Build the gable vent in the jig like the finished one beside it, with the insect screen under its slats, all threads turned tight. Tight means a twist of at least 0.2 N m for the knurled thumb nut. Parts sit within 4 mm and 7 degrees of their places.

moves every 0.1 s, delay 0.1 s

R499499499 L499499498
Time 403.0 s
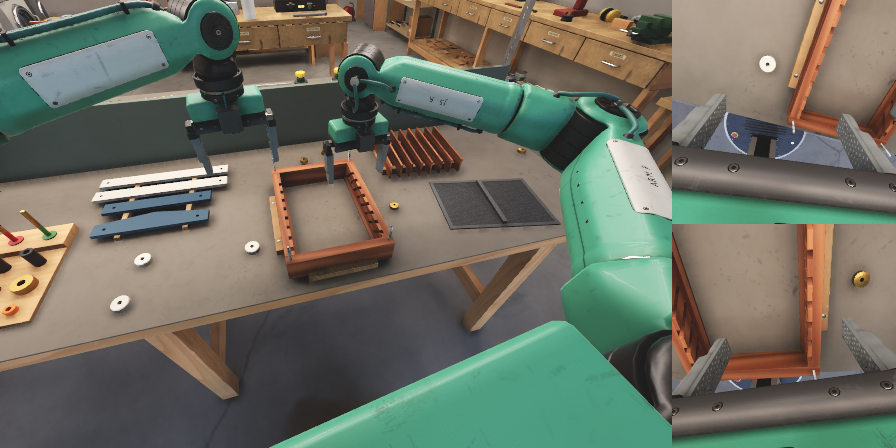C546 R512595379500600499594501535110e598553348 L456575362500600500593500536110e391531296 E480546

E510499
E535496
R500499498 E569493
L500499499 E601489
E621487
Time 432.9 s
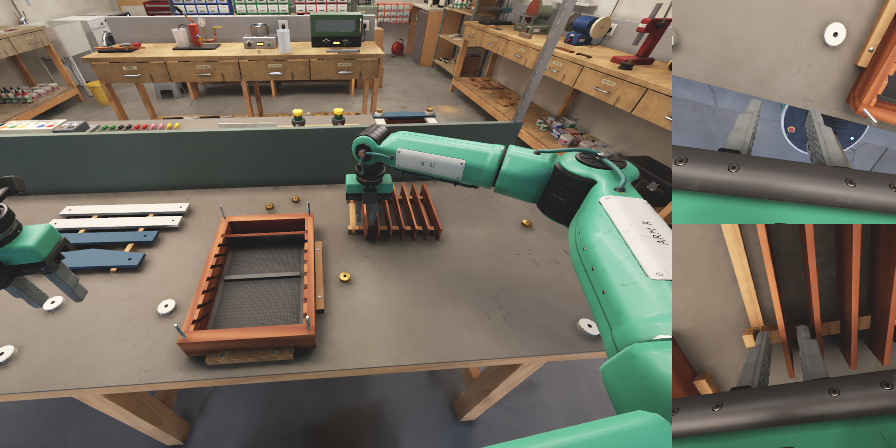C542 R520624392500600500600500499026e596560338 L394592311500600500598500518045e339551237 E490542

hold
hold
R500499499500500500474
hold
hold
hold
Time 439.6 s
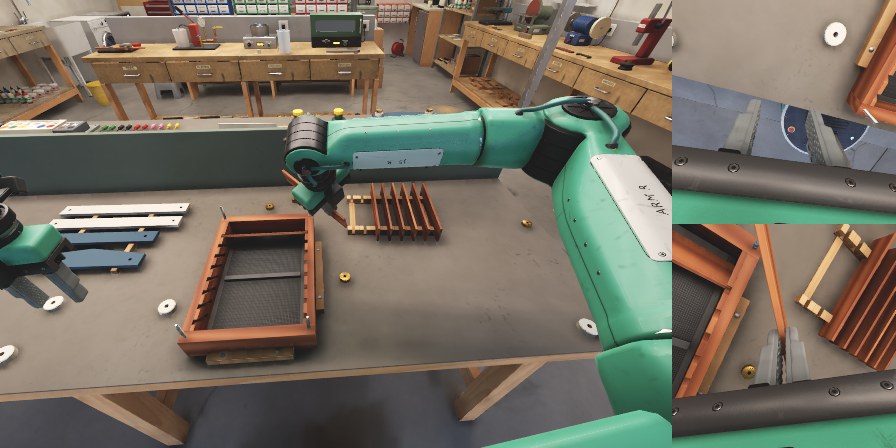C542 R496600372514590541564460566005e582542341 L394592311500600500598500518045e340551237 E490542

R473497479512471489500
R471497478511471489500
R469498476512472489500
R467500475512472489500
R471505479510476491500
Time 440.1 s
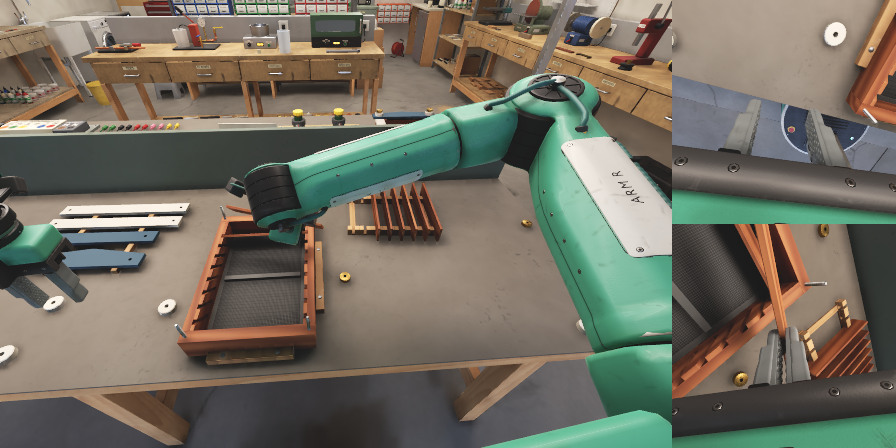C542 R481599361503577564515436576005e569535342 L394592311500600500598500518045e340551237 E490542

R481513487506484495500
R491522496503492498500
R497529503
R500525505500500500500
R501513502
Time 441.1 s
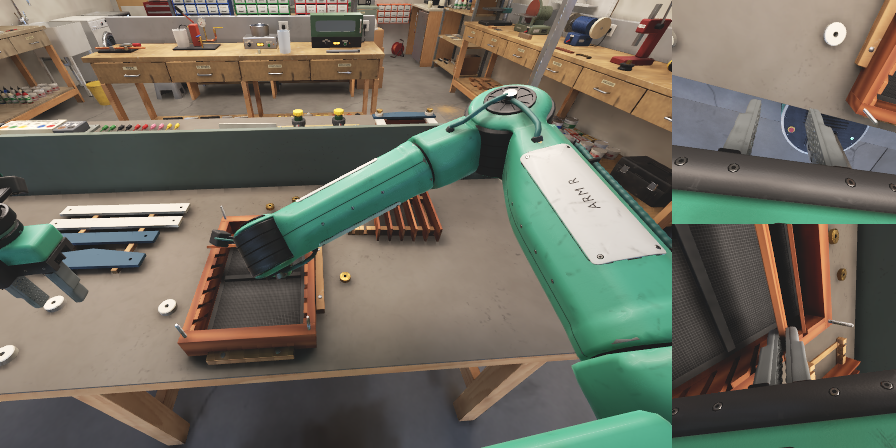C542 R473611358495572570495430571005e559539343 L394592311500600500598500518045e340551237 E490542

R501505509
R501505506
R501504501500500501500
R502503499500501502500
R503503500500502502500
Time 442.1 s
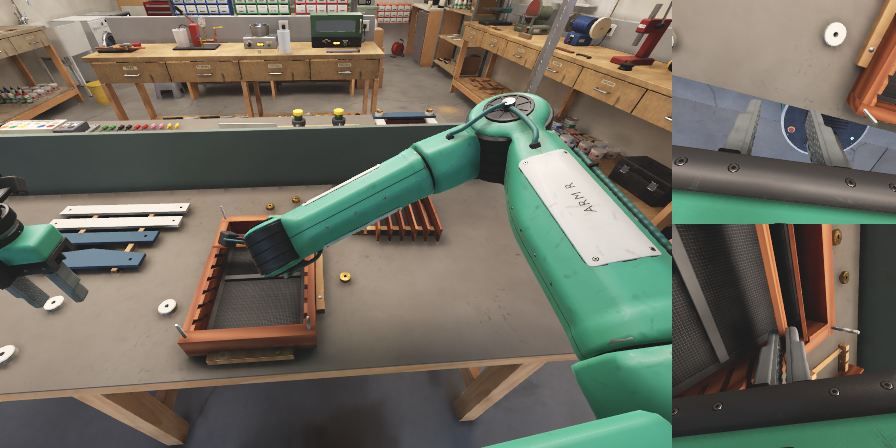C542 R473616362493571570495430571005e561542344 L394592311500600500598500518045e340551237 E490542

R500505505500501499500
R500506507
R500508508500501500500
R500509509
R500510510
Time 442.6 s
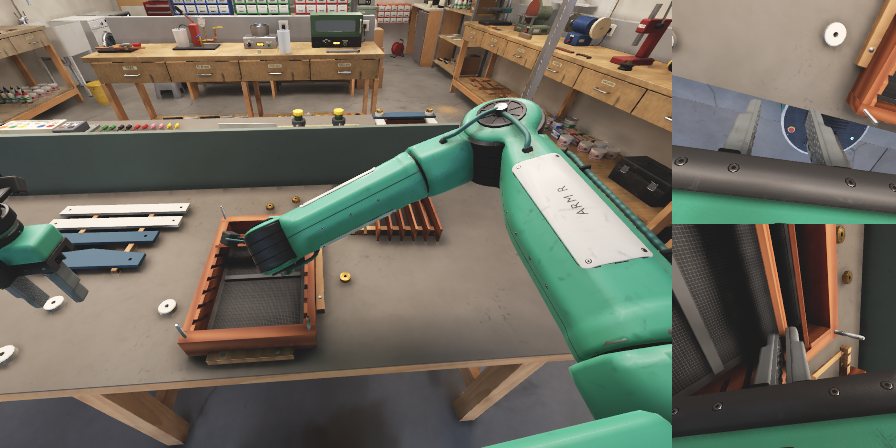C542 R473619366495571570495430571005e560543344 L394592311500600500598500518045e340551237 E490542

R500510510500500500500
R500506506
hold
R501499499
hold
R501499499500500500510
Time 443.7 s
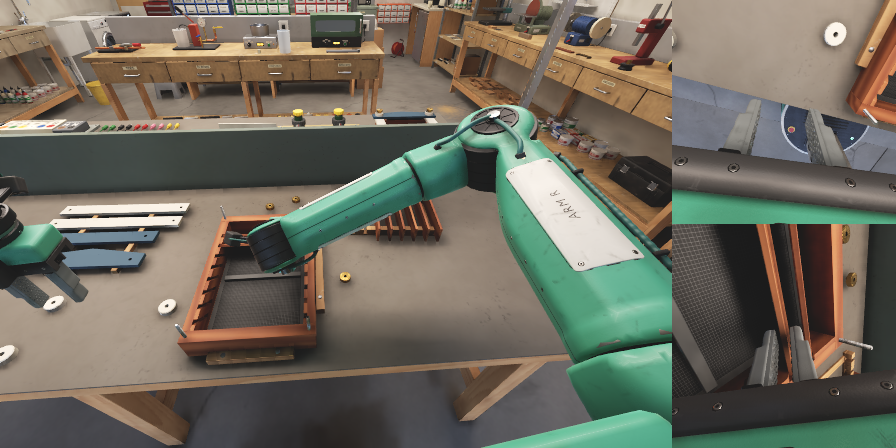C542 R472623369495571570495430571013e559546344 L394592311500600500598500518045e340551237 E490542

R503469480e504485498
R507456481
R512453488499502501503
R518463498495511505500
R523480505491521508500
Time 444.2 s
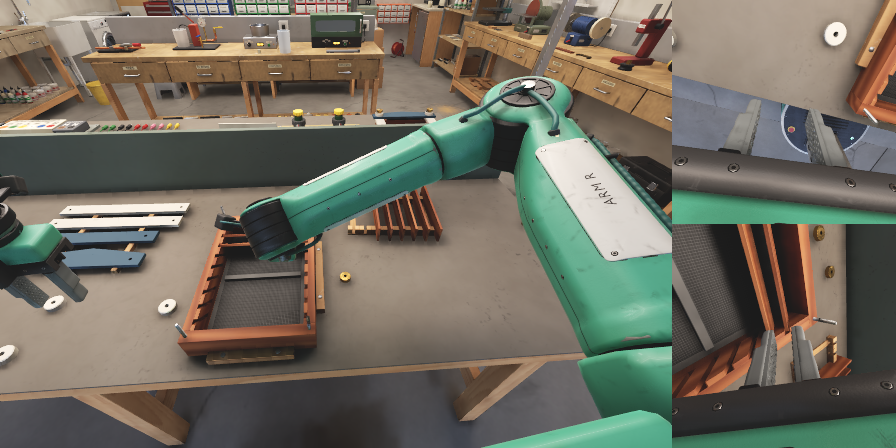C542 R476605363496572570498430572016e563536343 L394592311500600500598500518045e340551238 E490542

R529490511489526510500
R533493513489527510505
R535494514489527510500
R534494513489527510500
R533494513490527510500
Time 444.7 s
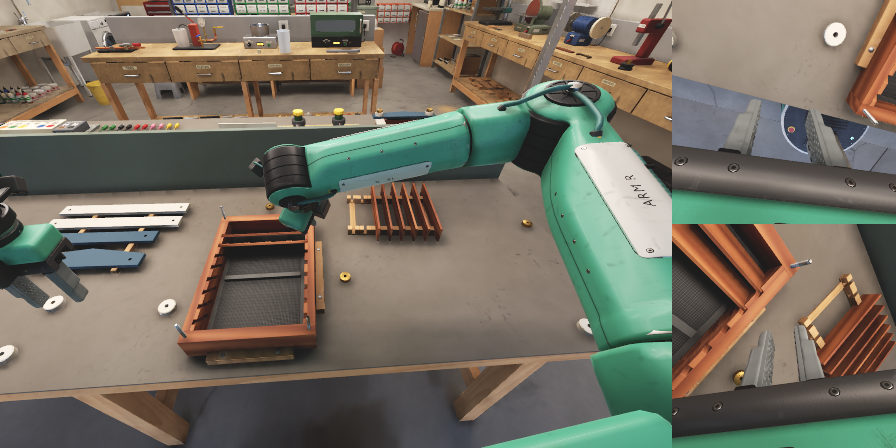C542 R491600369511585552543449574021e575537342 L394592311500600500598500518045e340551237 E490542

R533494513490526511504
R533494514490526511500
R533494513489527510500
R532494513489527510500
R531494513489526510500
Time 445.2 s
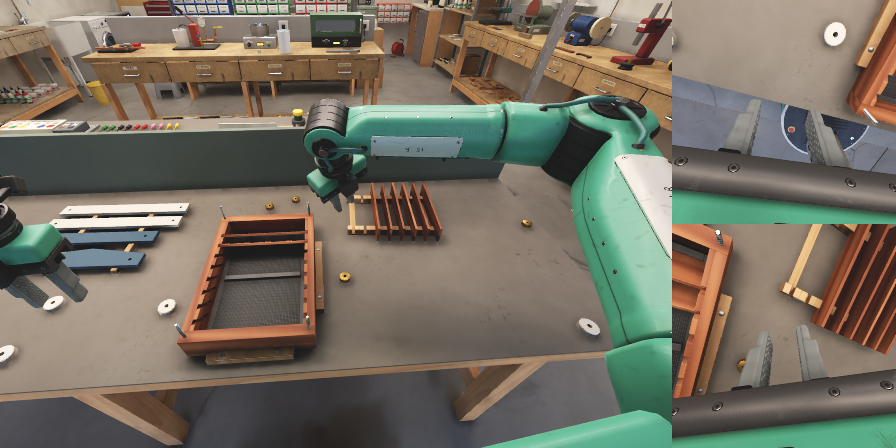C542 R507597376514595528582473550025e588541340 L394592311500600500598500518045e339551237 E490542

R531494513489526510500
R531493513490526510500
R531493513490527511500
R528494512490525510500
R518495508494516506500
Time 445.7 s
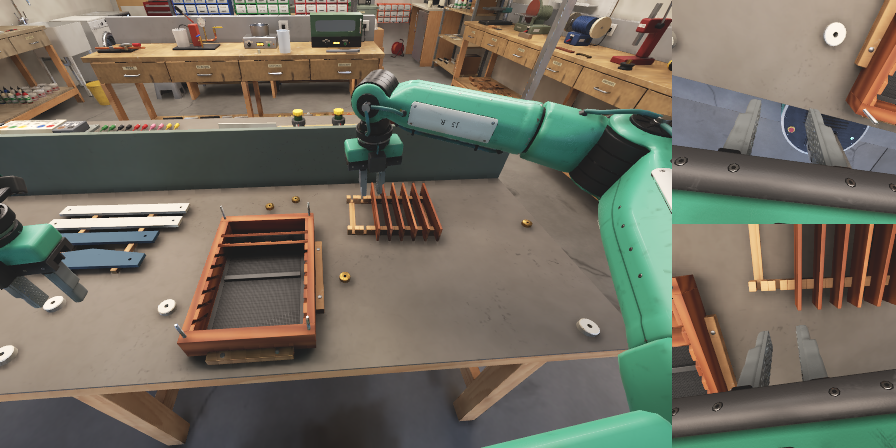C542 R524594384502600502600498504025e602546335 L394592311500600500598500518045e339551237 E490542

R507498502498505502500
hold
hold
hold
hold
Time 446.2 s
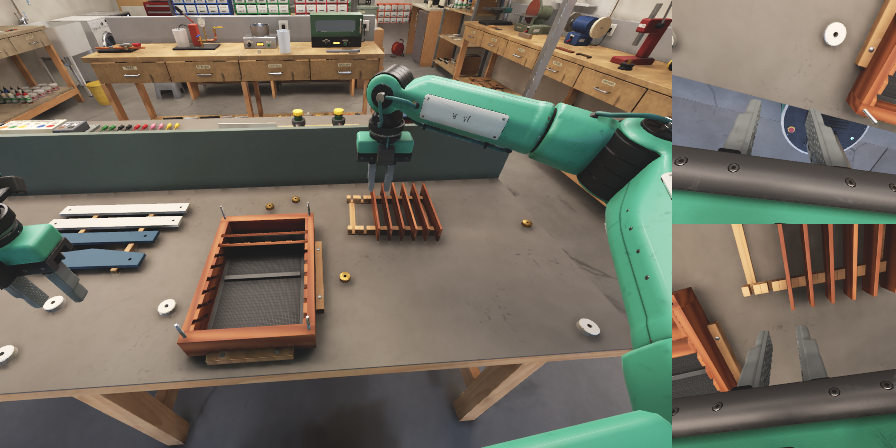C542 R525593385500600500600500500025e604546335 L394592311500600500598500518045e340551237 E490542

R504520506
R507541513
R508552516
R507547514
R505542509
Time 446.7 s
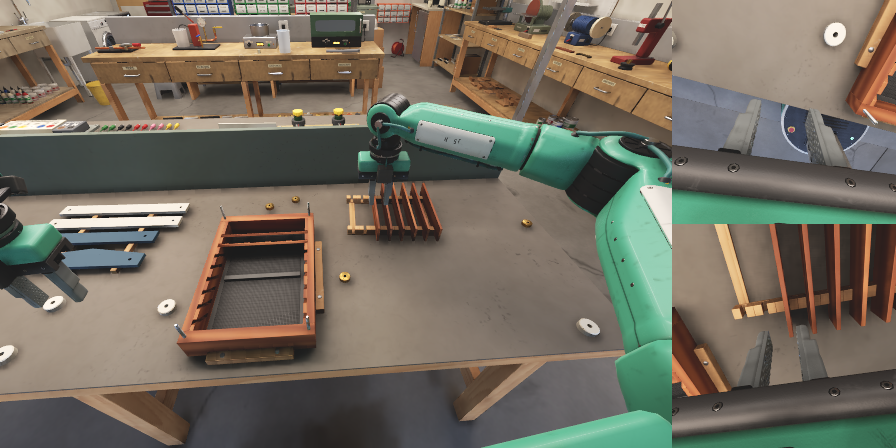C542 R527610390500600500600500500025e603553335 L394592311500600500598500518045e339551237 E490542

R503535504
R502525500
R501516499
R501507499
hold
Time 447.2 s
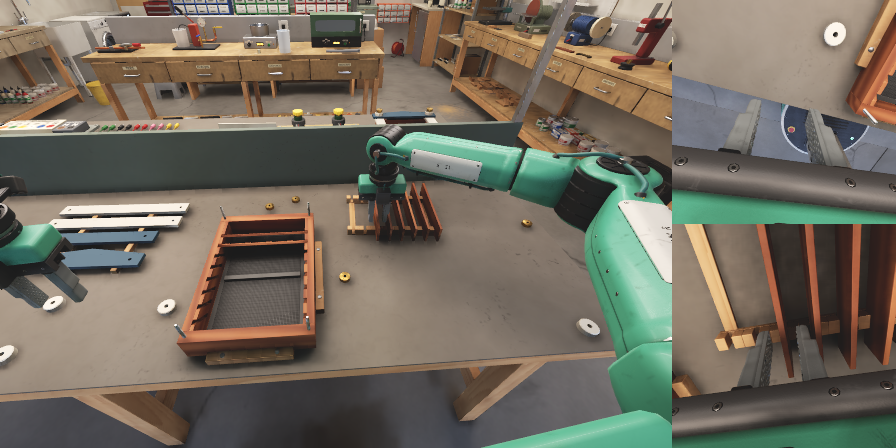C542 R528624392500600500600500500025e602560336 L394592311500600500598500518045e339551237 E490542

hold
hold
R501499499500500500475
hold
hold
hold
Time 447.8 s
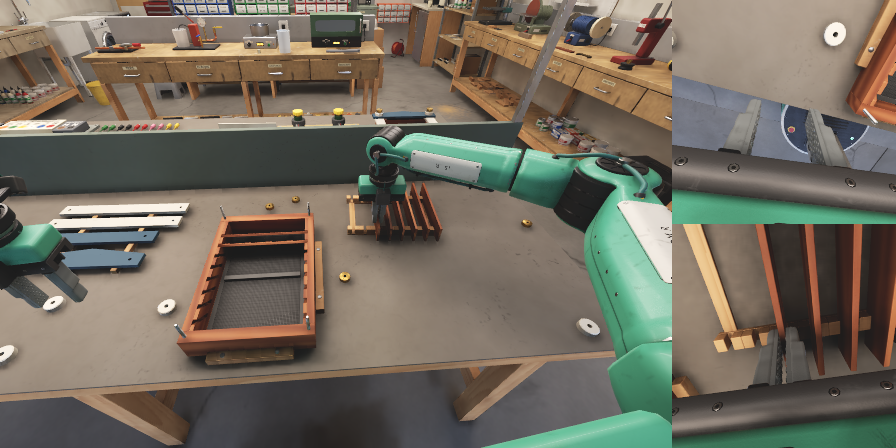C542 R529624392500600500600500500005e602561336 L394592311500600500598500518045e339551237 E490542

R500497499
R500485499
R500470498e499485501
R496458494501498499500e498478501 Le500498501
R490454490503494498500
R483466483506485494500
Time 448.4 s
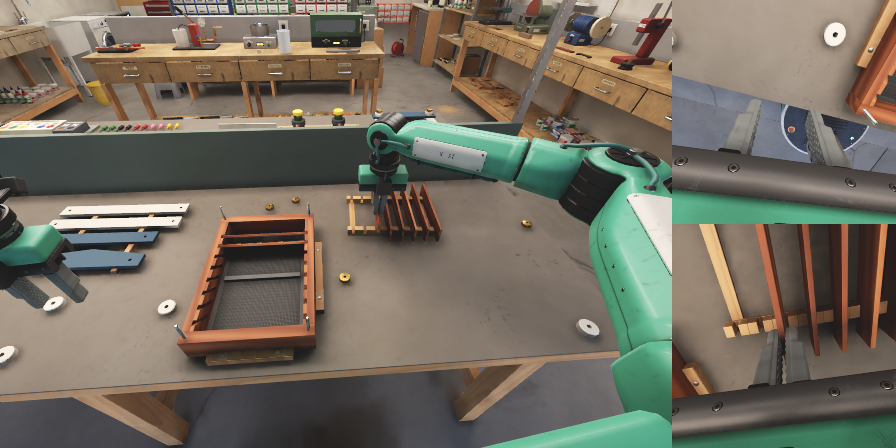C542 R528614391500600501600500501005e602555336 L394592311500600500598500518045e339551237 E490542

R476481478509477491500
R471493474511472489500
R468494472511472489500
R467495471511471489500
R466494471511471489500
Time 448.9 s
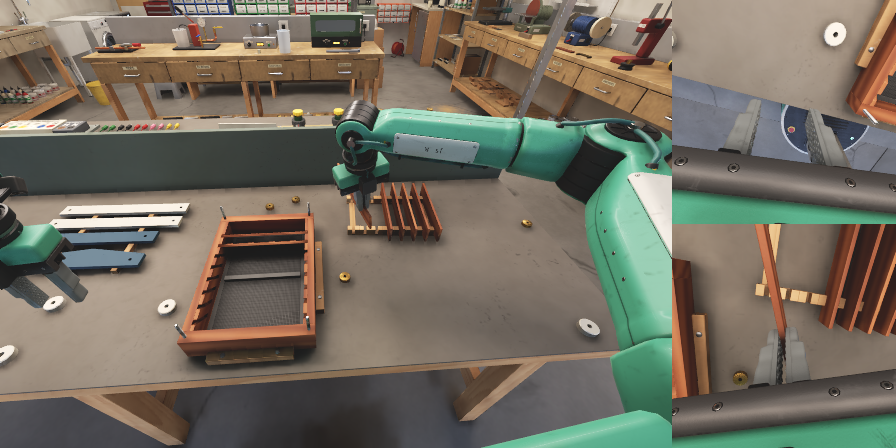C542 R515604380512597519591482537005e596547338 L394592311500600500598500518045e339551237 E490542

R466495471511472489500
R465494471512472489500
R465494470512471490500
R465494471511471490500
R465494471511472489500
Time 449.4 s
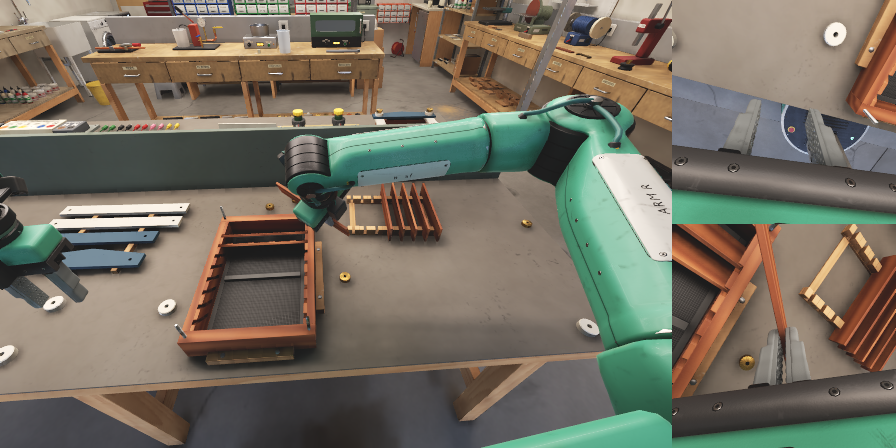C542 R497601365513588546555455570005e581540341 L394592311500600500598500518045e340551237 E490542

R464494470512472489500
R466495472512472489500
R469499475511473490500
R476507482507480493500
R484516489504489496500
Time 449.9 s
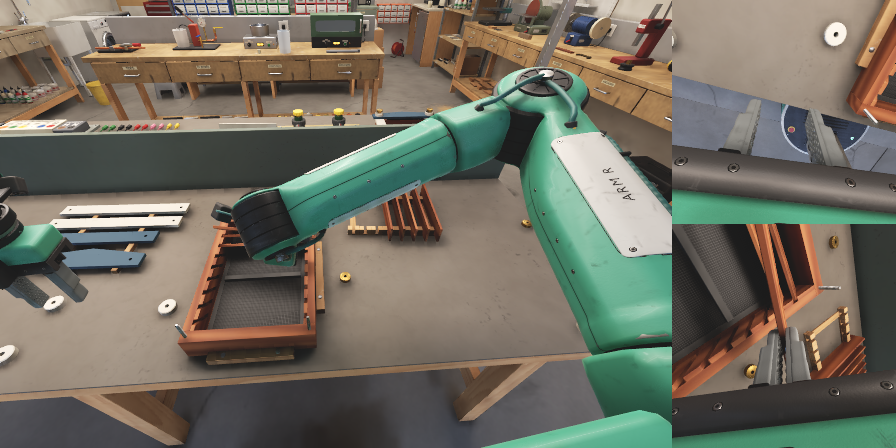C542 R478600351500574567505433574005e563533342 L394592311500600500598500518045e340551237 E490542

R493525498502495499500
R498529503
R501519504
hold
R501499499
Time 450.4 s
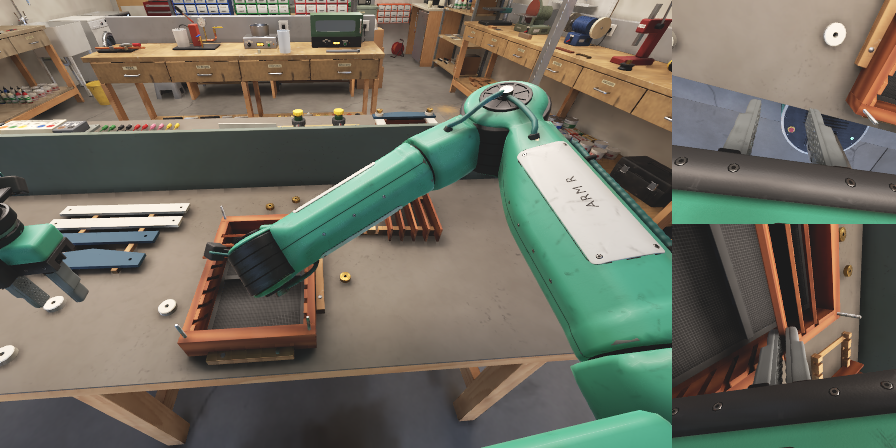C542 R474611350495572569495430572005e557538343 L394592311500600500598500518045e340551237 E490542

hold
hold
R501502504501499501500
R501505508501499502500
R501506509500499502500
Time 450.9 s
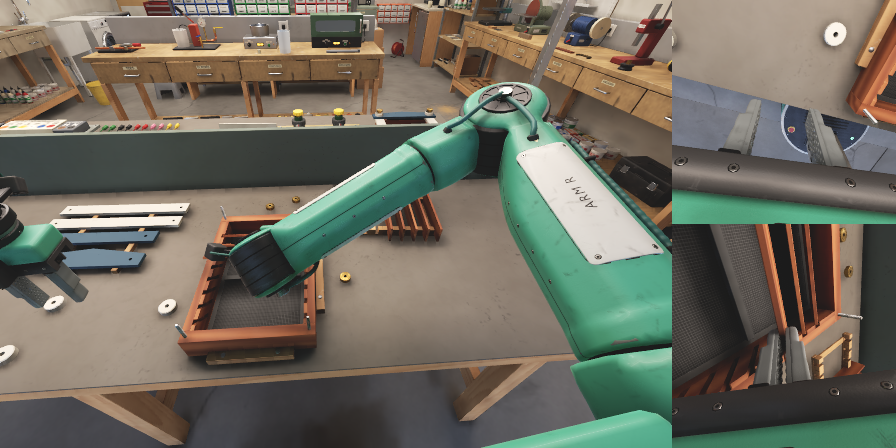C542 R474611351494571570495430571005e558538343 L394592311500600500598500518045e340551237 E490542

R501505506500499502500
R501504502500501502500
R502503499500502502500
R502503500500502502500
R503503502
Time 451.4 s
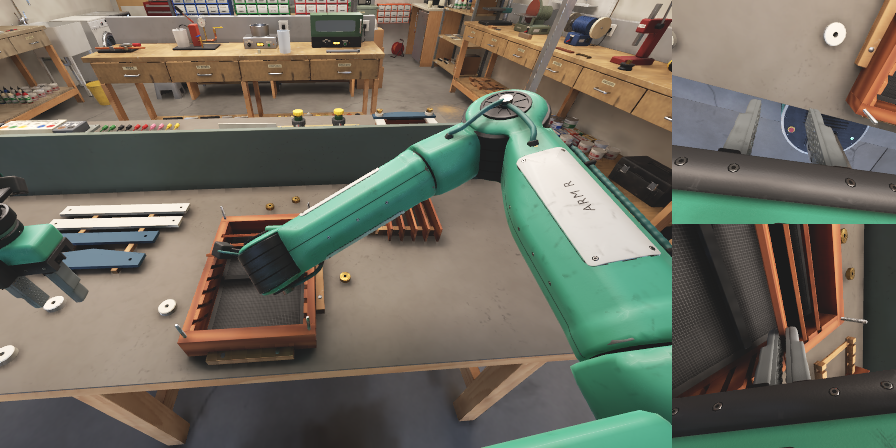C542 R474614353492571570498430571005e559541344 L394592311500600500598500518045e340551237 E490542

R503503502500498498500
R502503500500497495500
R501502501
R500503502500500498500
R500505505500501499500
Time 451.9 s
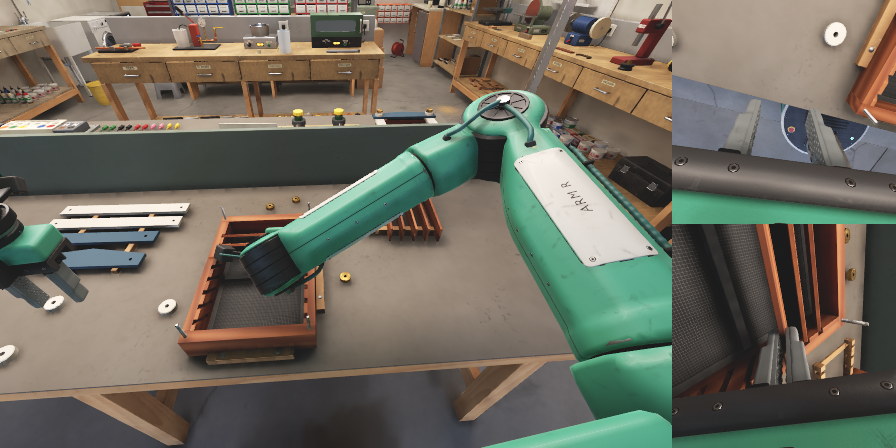C542 R474616354493571570495429571005e559541344 L394592311500600500598500518045e340551237 E490542

R500506507
R500508509
R500509509
R500511510500501500500
R500510510
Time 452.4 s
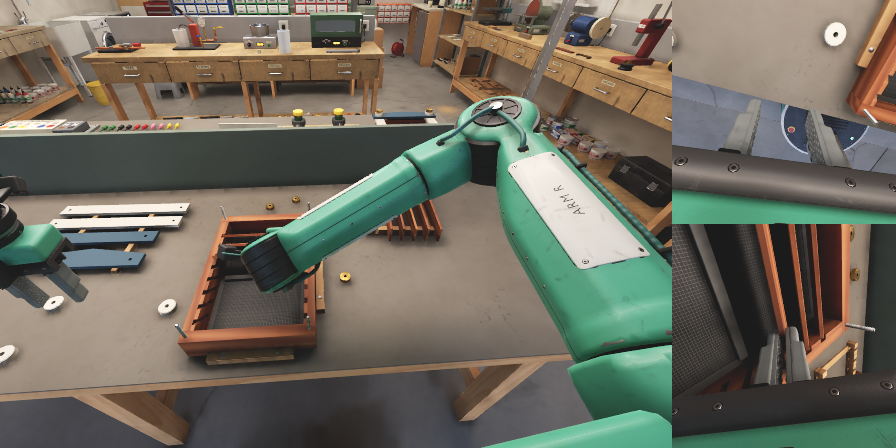C542 R473620359494571570495430571005e558543344 L394592311500600500598500518045e340551237 E490542

R500506506
hold
hold
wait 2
R502499499500500500510
R502499499500500500508
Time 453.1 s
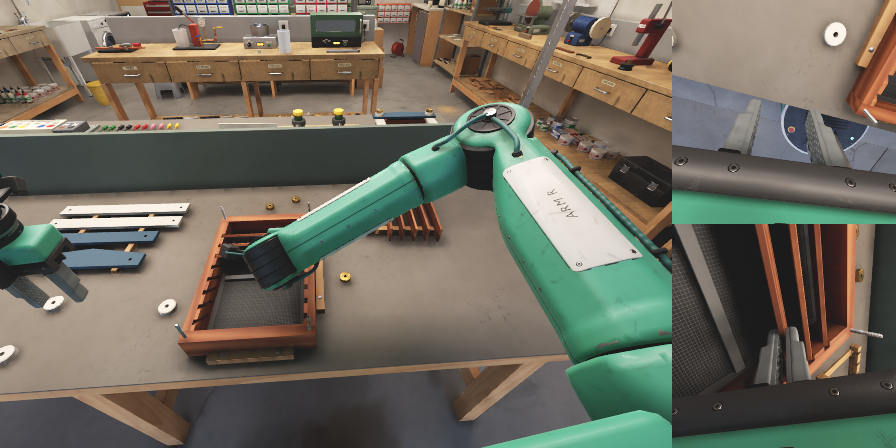C542 R473623361495571570495430571005e557545344 L394592311500600500598500518045e340551237 E490542

R501499499
hold
R501496497
R502484488
R503469479
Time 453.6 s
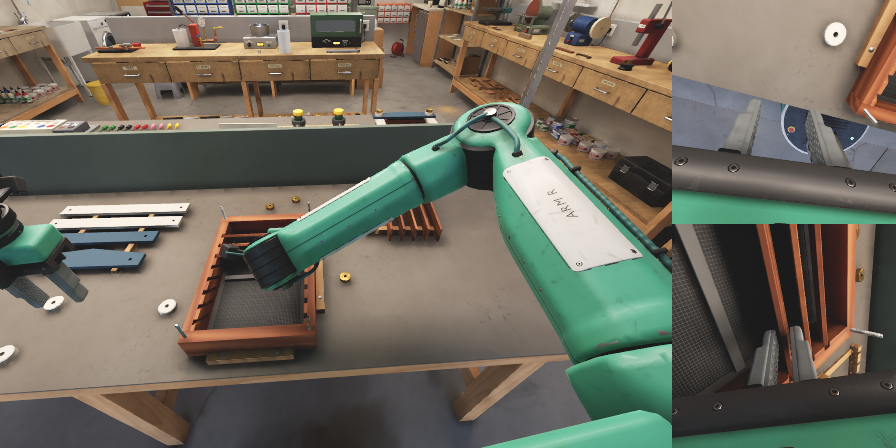C542 R473623361495571570495430571013e557545344 L394592311500600500598500518045e340551237 E490542

R506457481e508476496
R511453489499502501503e515475495
R520464501495511505500e523486497
R527479509491521508500
R534490516490526510500
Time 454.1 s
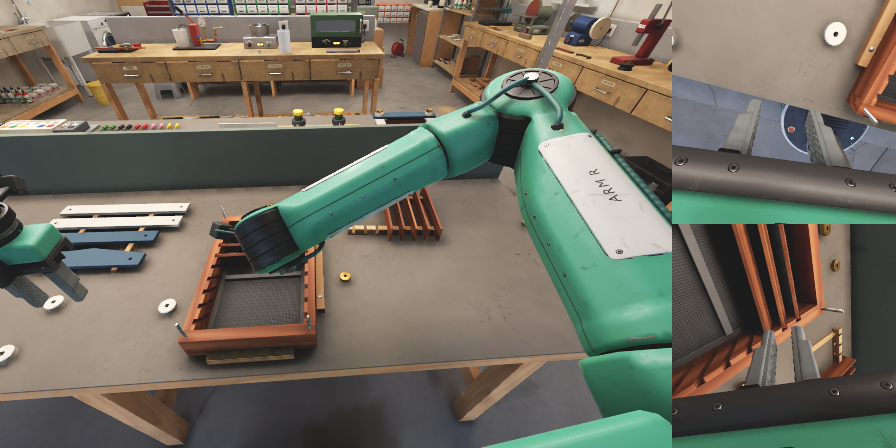C542 R479603356499574567506433574016e566534342 L394592311500600500598500518045e340551238 E490542

R537493518489527510505
R539494519489527510500
R538494519489527511500
R538494519490526511500
R538494519489527510504
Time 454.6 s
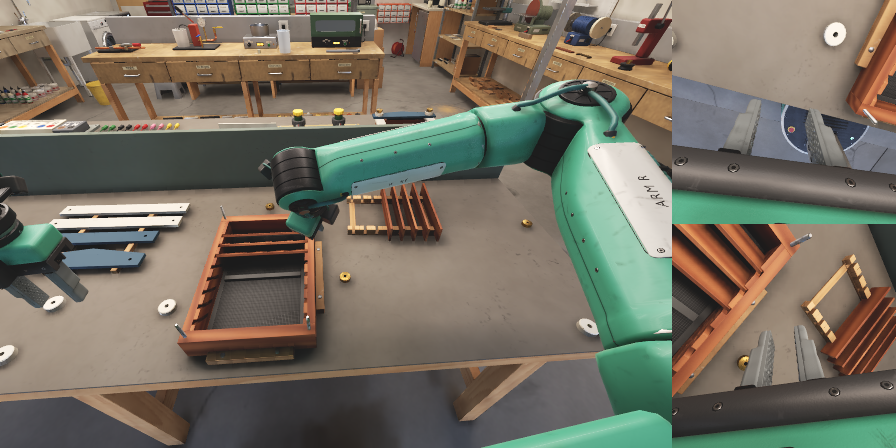C542 R495599364512586550548451573021e580537341 L394592311500600500598500518045e340551237 E490542

R537494518489526510500
R536494518490526510500
R536494518490527510500
R536494518489527510500
R536494518489526510500
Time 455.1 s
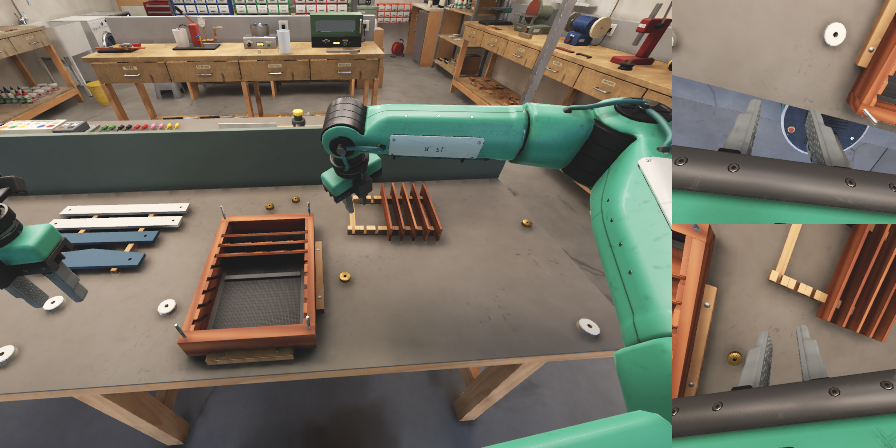C542 R514597375514596526585475547025e596541337 L394592311500600500598500518045e339551237 E490542

R535493519490526510500
R534492518490526510500
R532493517490525510500
R521496511494516506500
R508498504498506502500
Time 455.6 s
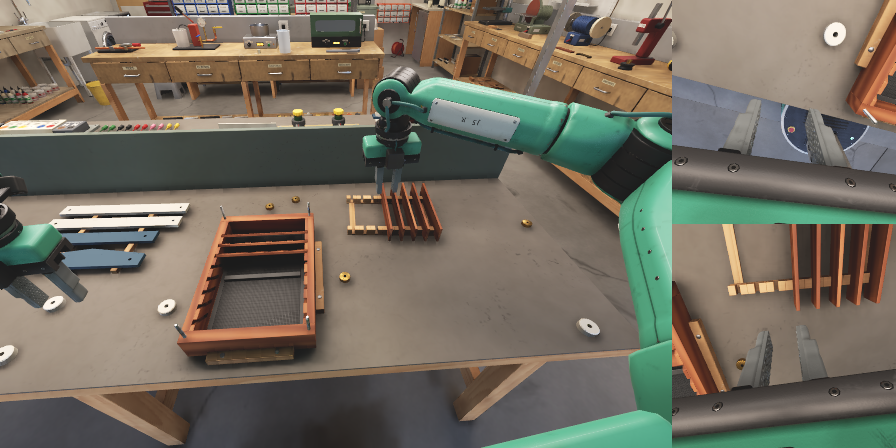C542 R531593384502600502600498504025e608545333 L394592311500600500598500518045e339551237 E490542

hold
hold
hold
hold
R504520505
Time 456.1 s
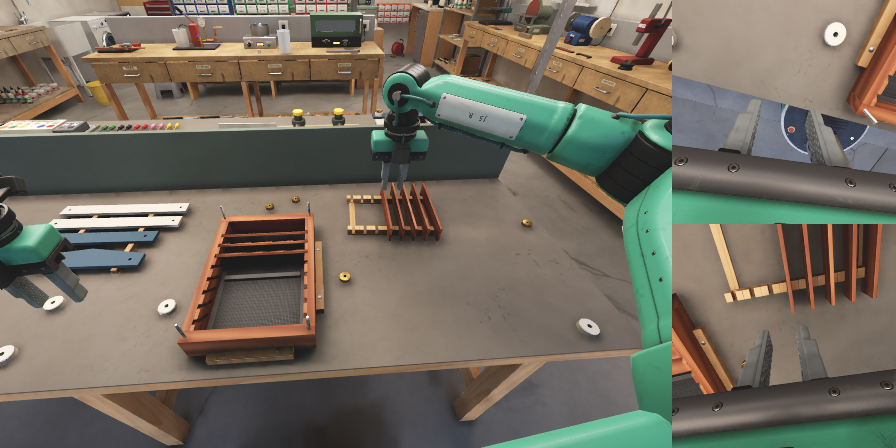C542 R533593386500600500600500499025e609546332 L394592311500600500598500518045e339551237 E490542

R507542511
R508553513
R507548512e498520502
R505541507e497515502
R503534503
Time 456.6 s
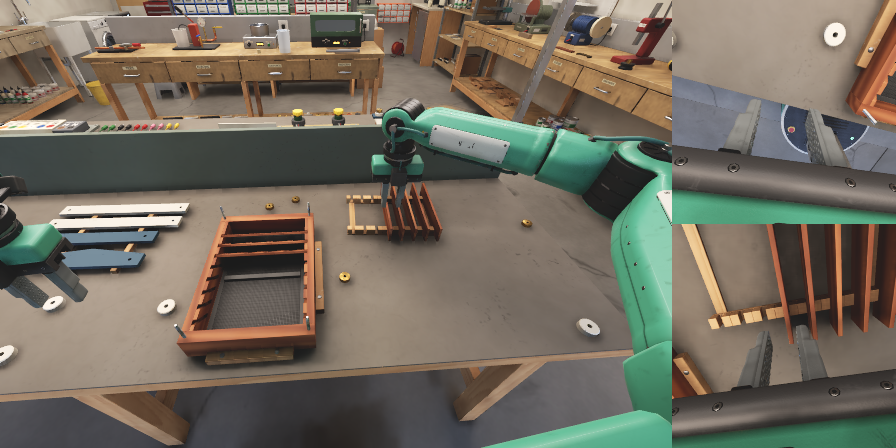C542 R536612391500600500600500499025e608554333 L394592311500600500598500518045e339551237 E490542

R501525500
R500516499
R500508499
hold
hold
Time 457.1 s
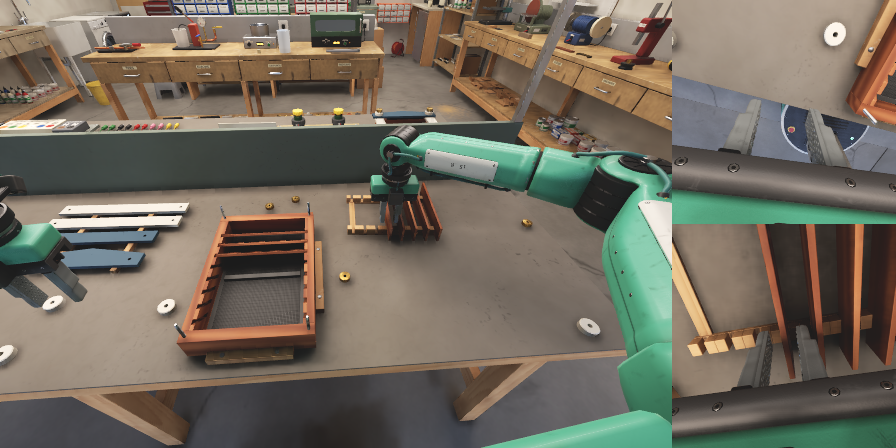C542 R536624392500600500600500499025e608559333 L394592311500600500598500518045e339551237 E490542

hold
R501498499500499501475
hold
R501499499500500500500
hold
R501492499
